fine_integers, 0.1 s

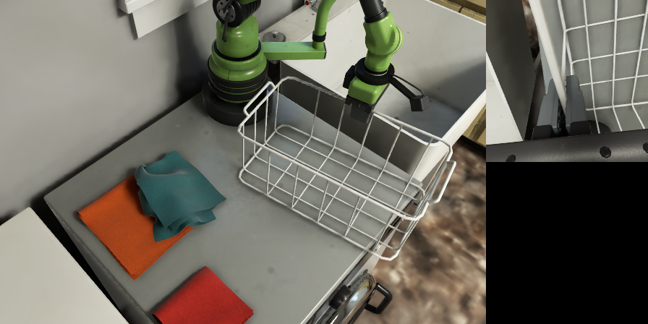R 182 252 137, 0 0 -100, 82 -57 0, 4. Camera 787 1 752, -62 1 -79, 2 100 0
18157,25163,13678,27833,14551,10,390

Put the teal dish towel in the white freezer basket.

18312,24798,13679,28671,12819,9,0
